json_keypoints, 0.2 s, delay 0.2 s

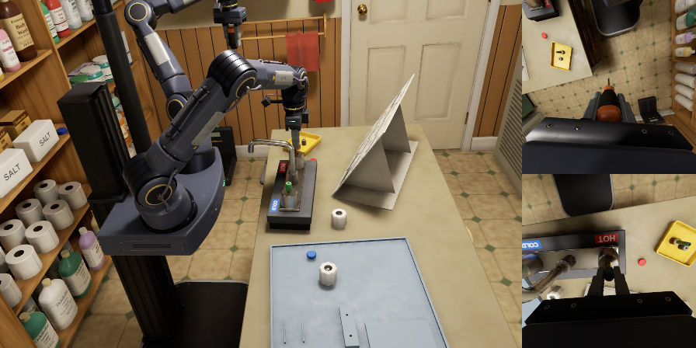R 416 149 151, 0 0 -100, 6 100 0, 17. L 189 490 381, 0 -1 -100, -94 34 -1, 29. Base. Camera 489 -1052 867, -14 81 -57, 99 10 -10
{"right": {"points": [415.7, 149.0, 271.0, 414.4, 130.3, 151.0, 416.7, 167.0, 150.9]}, "left": {"points": [188.7, 491.3, 501.0, 166.1, 498.6, 380.9, 212.1, 482.2, 381.1]}, "base": [0.0, 0.0, 0.000]}

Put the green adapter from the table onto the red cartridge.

{"right": {"points": [415.7, 149.0, 267.1, 415.0, 138.6, 147.2, 416.2, 158.9, 147.1]}, "left": {"points": [188.4, 491.2, 501.2, 179.4, 493.7, 381.2, 198.3, 486.9, 381.3]}, "base": [0.0, -0.1, 0.000]}
